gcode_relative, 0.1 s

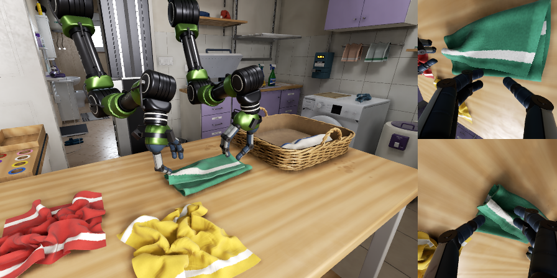R 566 -57 953, -13 28 -95, -65 70 30, 49, tips 0 -12 145, 12 54 146, -12 54 146. L 593 144 965, -7 -47 -88, 13 87 -47, 34, tips 0 37 146, 12 -15 146, -12 -14 147. Base. Camera 1113 -244 1263, -80 47 -36, 50 86 0

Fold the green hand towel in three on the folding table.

T1 G91 G1 X-0.4 Y-2.7 Z-1.0 A0.6 B2.6 C-2.1 S50.0
T2 G91 G1 X0.0 Y0.0 Z0.0 A0.0 B0.0 C0.0 S34.5
